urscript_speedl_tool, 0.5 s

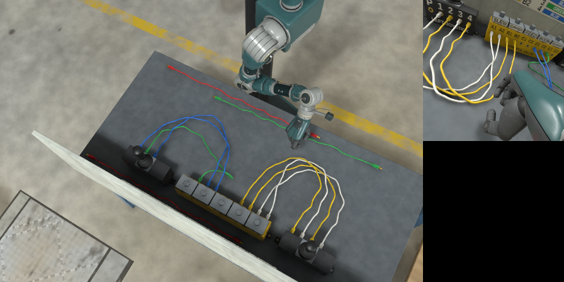R 235 1666 660, 20 97 -17, -70 2 -71, 13, tips 17 27 107, 17 67 108, 6 43 74, -10 40 66, -21 39 59. Base. Camera 1760, -8 92 38, 100 9 0

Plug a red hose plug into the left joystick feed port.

speedl(in_tool([-0.064, -0.156, 0.069, 0.05, 0.00, -0.33]), a=5)
rq_move(219)
set_thumb([0.000, 0.000, 0.000])
set_index([0.000, 0.000, 0.000])
set_middle([0.000, 0.000, 0.000])
set_ring([0.000, 0.000, 0.000])
set_little([0.000, 0.000, 0.000])
set_base([0.000, 0.000, 0.000])
